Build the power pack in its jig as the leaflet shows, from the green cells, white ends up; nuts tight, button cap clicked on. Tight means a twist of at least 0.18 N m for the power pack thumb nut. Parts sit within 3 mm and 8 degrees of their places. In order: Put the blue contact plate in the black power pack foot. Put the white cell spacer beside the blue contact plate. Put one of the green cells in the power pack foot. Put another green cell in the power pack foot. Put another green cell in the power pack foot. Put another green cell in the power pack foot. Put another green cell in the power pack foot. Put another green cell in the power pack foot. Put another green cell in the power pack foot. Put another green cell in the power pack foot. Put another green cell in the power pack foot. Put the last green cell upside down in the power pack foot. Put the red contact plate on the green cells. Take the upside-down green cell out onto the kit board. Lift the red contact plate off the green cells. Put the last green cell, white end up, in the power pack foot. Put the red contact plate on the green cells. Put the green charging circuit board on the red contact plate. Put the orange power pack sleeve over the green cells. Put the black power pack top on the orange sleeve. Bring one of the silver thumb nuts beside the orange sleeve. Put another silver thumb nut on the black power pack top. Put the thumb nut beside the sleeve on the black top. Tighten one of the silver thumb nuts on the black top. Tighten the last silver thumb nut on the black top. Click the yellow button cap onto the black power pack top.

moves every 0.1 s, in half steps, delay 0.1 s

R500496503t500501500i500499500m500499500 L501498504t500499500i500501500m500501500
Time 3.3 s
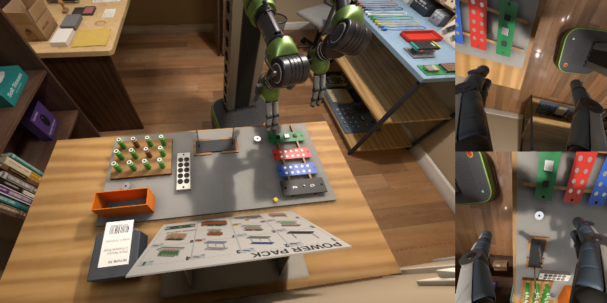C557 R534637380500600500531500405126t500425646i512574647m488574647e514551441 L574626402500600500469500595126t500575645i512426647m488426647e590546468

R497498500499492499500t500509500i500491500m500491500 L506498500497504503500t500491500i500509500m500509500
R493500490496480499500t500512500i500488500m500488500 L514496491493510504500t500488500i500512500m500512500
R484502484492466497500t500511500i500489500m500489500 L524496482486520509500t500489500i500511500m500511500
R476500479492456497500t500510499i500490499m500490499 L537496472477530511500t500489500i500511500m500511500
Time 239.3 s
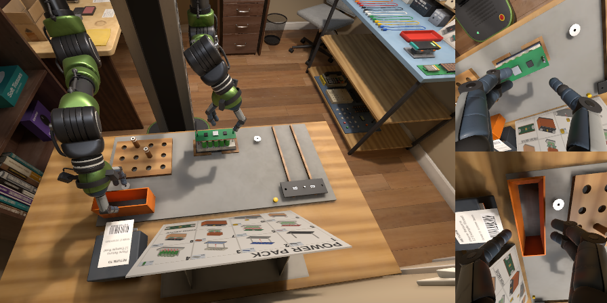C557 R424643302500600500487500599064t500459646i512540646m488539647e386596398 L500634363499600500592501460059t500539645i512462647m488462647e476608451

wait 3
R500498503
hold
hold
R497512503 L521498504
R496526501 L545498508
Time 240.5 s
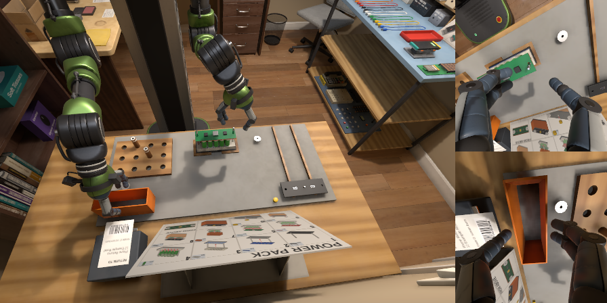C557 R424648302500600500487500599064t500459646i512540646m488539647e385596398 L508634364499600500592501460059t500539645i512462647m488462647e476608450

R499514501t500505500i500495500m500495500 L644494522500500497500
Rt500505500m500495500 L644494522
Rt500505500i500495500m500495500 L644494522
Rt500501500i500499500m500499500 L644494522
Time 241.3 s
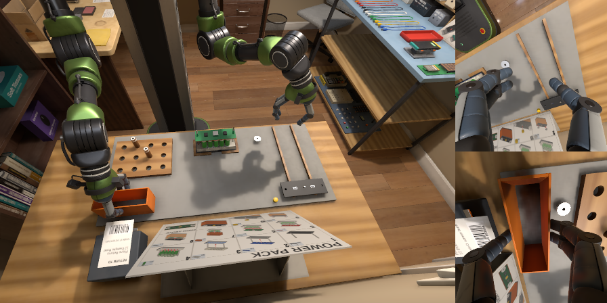C557 R423652302500600501487499599052t500465645i512534646m488534646e385596398 L558633371499600500592501460059t500539645i512462647m488462647e489606439

R499476501t500515497i500487498m500487498 L554496508
R497452503
R497416503 L504498504500500497500
R501386504i500488498
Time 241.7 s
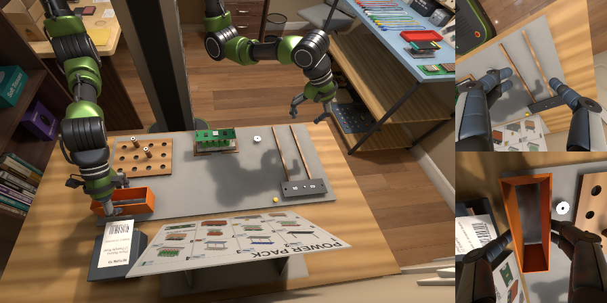C557 R424650302499600501487499599050t500466645i512534646m488534647e385596398 L571632373499600500592501460059t500539645i512462647m488462647e495604436

R514368514 L497498503
R531370531
R557394554
R578426575t500513498
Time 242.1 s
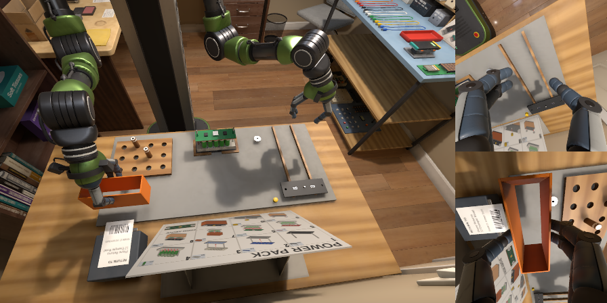C557 R425631304500600500487500599050t500466645i512534646m488534647e387595397 L571632373500600500592500460059t500539645i512462647m488462647e495605436

R596458590
R602480599
R605492599500500500500
R605498599i500490498m500489498
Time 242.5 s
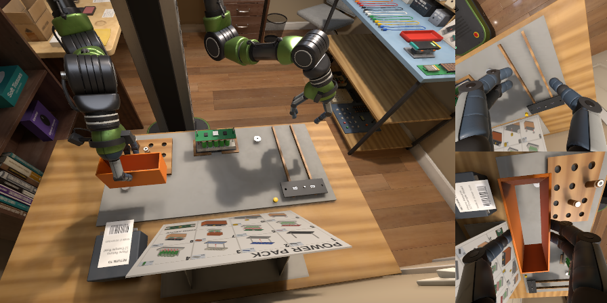C557 R440621317500600500487500599050t500466645i512533646m488533647e392596402 L571632373500600500592500460059t500539645i512462647m488462647e495605436

R605498599
R606498600
R606498600
R606498600
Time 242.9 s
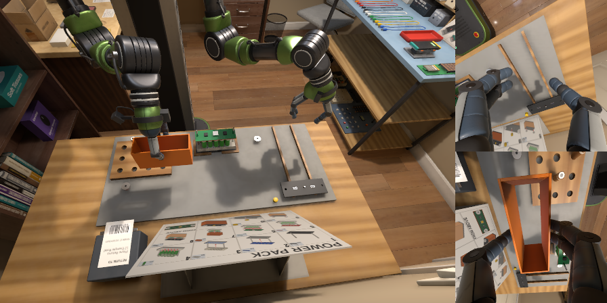C557 R457621333499600500487500599050t500466645i512533646m488533647e398596408 L571632373500600500592500460059t500539645i512462647m488462647e495605436

R606498600
R605498599
R605498599
R599500596
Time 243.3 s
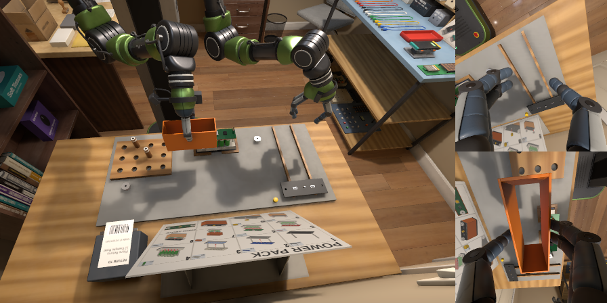C557 R475621349499600500487500599050t500466645i512533646m488533647e406595413 L571632373500600500592500460059t500539645i512462647m488462647e495605436

R584502580
R561508561
R534506537
R513506518
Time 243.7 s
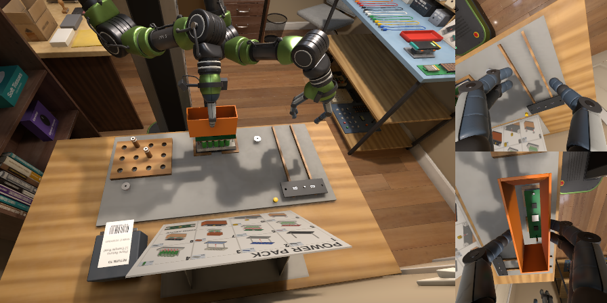C557 R489622362499600500487500599050t500466645i512533646m488533647e414592417 L571632373500600500592500460059t500539645i512462647m488462647e495605436

hold
R499502501
R499500501
hold
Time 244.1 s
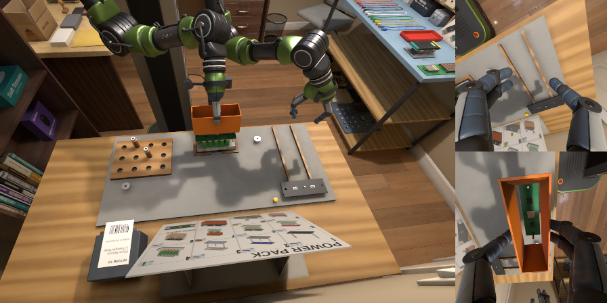C557 R492623365500600500487500599050t500466645i512533646m488533647e415591418 L571632373500600500592500460059t500539645i512462647m488462647e495605436

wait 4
R496498501 L497496503
hold
R496498501 L497496503
hold
hold
